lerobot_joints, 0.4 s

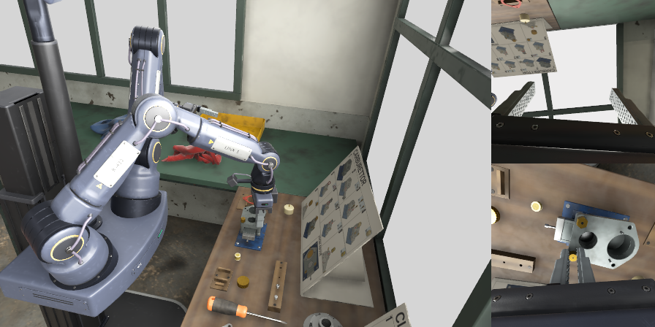R joints -56 63 -33 71 15 63 10, 480 112 91, 0 0 -100, -30 95 0, 10. L joints 92 2 -13 129 76 92 17, 218 477 230, 98 1 -18, 2 98 18, 110. Torso joints 454. Base. Camera 564 -691 757, -14 85 -50, 98 20 5
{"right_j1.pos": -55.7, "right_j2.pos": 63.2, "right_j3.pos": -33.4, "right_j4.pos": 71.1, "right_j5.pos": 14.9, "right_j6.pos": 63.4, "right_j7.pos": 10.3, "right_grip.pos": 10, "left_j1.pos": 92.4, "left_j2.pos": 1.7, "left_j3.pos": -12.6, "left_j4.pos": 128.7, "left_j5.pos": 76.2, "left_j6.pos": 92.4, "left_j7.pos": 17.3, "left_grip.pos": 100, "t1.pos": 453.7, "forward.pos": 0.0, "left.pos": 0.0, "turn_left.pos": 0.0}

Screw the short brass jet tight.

{"right_j1.pos": -61.0, "right_j2.pos": 67.2, "right_j3.pos": -44.9, "right_j4.pos": 71.0, "right_j5.pos": 26.8, "right_j6.pos": 65.9, "right_j7.pos": 56.6, "right_grip.pos": 0, "left_j1.pos": 92.4, "left_j2.pos": 1.7, "left_j3.pos": -12.6, "left_j4.pos": 128.7, "left_j5.pos": 76.2, "left_j6.pos": 92.4, "left_j7.pos": 17.3, "left_grip.pos": 100, "t1.pos": 453.9, "forward.pos": 0.0, "left.pos": 0.0, "turn_left.pos": 0.0}
